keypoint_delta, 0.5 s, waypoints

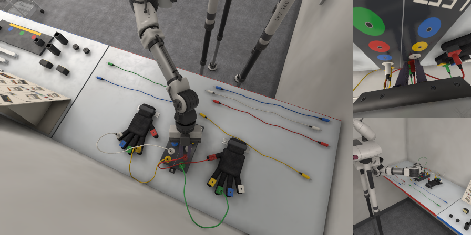R -14 632 43, -3 73 -68, 100 1 -3, 17. Base. Camera 1534, -7 95 29, 100 7 0

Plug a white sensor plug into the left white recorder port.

R500484512496500500505500499 B500500500
